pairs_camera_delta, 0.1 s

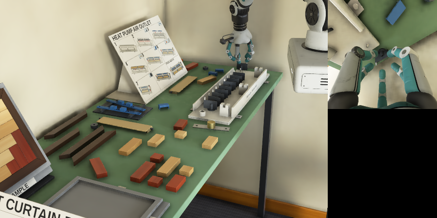R 362 -241 2106, 12 82 56, 42 -55 72, 47, tips 0 -31 147, 30 -10 146, 19 25 147, -19 26 146, -30 -9 147. Base. Camera 688, -3 -92 -40

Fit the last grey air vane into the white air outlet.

position x=+0 y=+7 z=+5 rotation rx=+0.0 ry=+0.9 rz=+0.4 grip=-17 thumb thumb_x=+0 thumb_y=+10 thumb_z=+0 index index_x=-8 index_y=+3 index_z=+0 middle middle_x=-6 middle_y=-8 middle_z=+0 ring ring_x=+6 ring_y=-8 ring_z=+0 little little_x=+9 little_y=+3 little_z=+0 | base forward=+0 left=+0 turn_left=+0.0
